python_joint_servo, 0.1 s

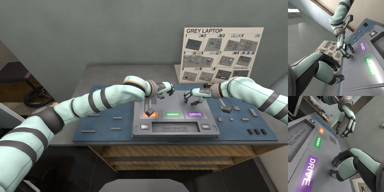R joints 41 70 -42 103 114 -50 -25, 488 -224 56, 10 17 -98, 44 87 20, 16, tips 13 27 103, 20 56 105, 5 56 105. L joints 62 27 -55 106 51 -61 38, 484 -99 116, 31 -25 -92, -43 83 -37, 20, tips 13 -23 105, 20 -56 105, 5 -55 105. Torso joints 245. Base. Head 0 43. Camera 135 -2 526, 64 0 -77, 0 -100 0
right.servo_j([0.720, 1.216, -0.737, 1.802, 1.997, -0.869, -0.444])
right.gripper.move(0.016)
right.move_thumb(0.013, 0.027, 0.103)
right.move_index(0.020, 0.056, 0.105)
right.move_middle(0.005, 0.056, 0.105)
left.servo_j([1.077, 0.470, -0.956, 1.846, 0.893, -1.067, 0.661])
left.gripper.move(0.020)
left.move_thumb(0.013, -0.023, 0.105)
left.move_index(0.020, -0.056, 0.105)
left.move_middle(0.005, -0.055, 0.105)
torso.move(0.245)
base.move(0.000, 0.000, 0.000)
head.move(-0.001, 0.752)

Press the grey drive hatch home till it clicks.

right.servo_j([0.704, 1.184, -0.746, 1.770, 1.987, -0.860, -0.477])
right.gripper.move(0.021)
right.move_thumb(0.013, 0.022, 0.105)
left.servo_j([1.083, 0.468, -0.956, 1.830, 0.901, -1.057, 0.650])
left.move_thumb(0.013, -0.024, 0.105)
left.move_index(0.020, -0.055, 0.106)
torso.move(0.244)
base.move(0.000, 0.000, 0.001)
